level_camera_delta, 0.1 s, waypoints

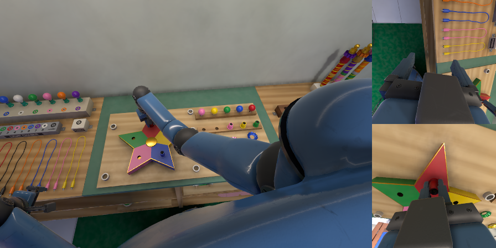R -192 764 521, 0 100 0, 88 0 48, 22. L -536 659 100, -33 91 24, 14 -20 97, 94. Base. Camera 1617, 0 83 56, 100 0 0

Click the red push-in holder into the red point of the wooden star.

R500515500500500501490 L499501499500501500500 B500500500
